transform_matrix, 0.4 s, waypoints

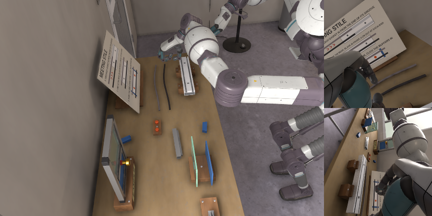R 574 -354 202, 69 -14 -71, 35 92 15, 47, tips 22 11 154, 22 104 155, 9 55 93. L 788 -267 126, 0 0 -100, -100 -4 0, 12, tips 24 -35 133, 26 -81 135, 9 -54 93. Base. Camera 810 964 1024, 3 -70 -71, -99 5 -10
right matrix: -0.638 0.352 0.685 0.574 0.357 0.923 -0.142 -0.354 -0.683 0.154 -0.714 0.202; gripper: 0.047; thumb: 0.022 0.011 0.154; index: 0.022 0.104 0.155; middle: 0.009 0.055 0.093
left matrix: 0.039 -0.999 0.000 0.788 -0.999 -0.039 0.000 -0.267 0.000 0.000 -1.000 0.126; gripper: 0.012; thumb: 0.024 -0.035 0.133; index: 0.026 -0.081 0.135; middle: 0.009 -0.054 0.093
base: 0.000 0.000 0.000

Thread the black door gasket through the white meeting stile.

right matrix: -0.638 0.351 0.685 0.575 0.357 0.923 -0.140 -0.355 -0.682 0.155 -0.715 0.202; gripper: 0.048
left matrix: 0.030 -1.000 0.000 0.833 -1.000 -0.030 0.000 -0.298 0.000 0.000 -1.000 0.064; middle: 0.008 -0.055 0.093
